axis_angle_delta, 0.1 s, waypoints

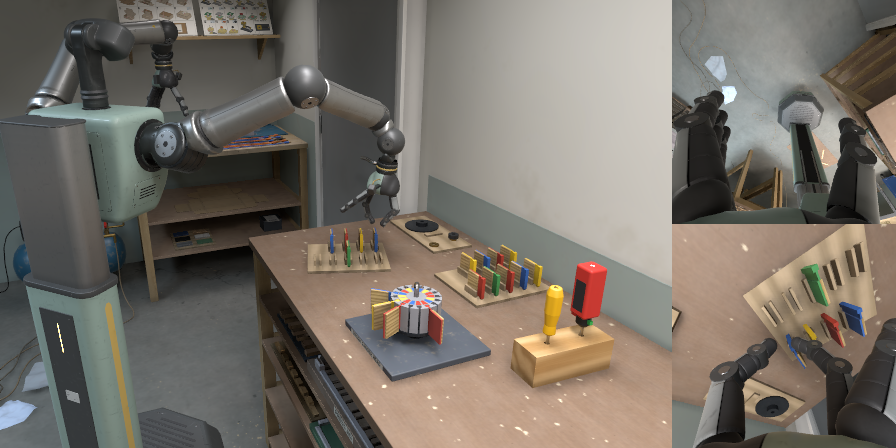R 419 -638 137, 0 14 -99, 0 99 14, 16, tips 0 -17 145, 23 103 129, 0 16 147, -23 103 129. L 606 239 375, 0 0 -100, 0 -100 0, 126, tips 0 76 145, 23 -74 147, 0 -74 147, -23 -74 147. Base. Camera -987 -1121 678, 86 38 -35, 40 -92 -1

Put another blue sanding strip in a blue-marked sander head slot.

right position: 4.6 2.0 -1.0; rotation: 0.00 -0.01 1.00 16.4; gripper: 1.6; thumb: 0.0 -0.1 0.0; index: 0.0 0.1 -0.1; middle: 0.0 0.1 0.0; ring: 0.0 0.1 -0.1
left position: 0.0 0.0 0.0; rotation: -0.97 -0.15 -0.19 0.1
base: 0.0 0.0 0.1
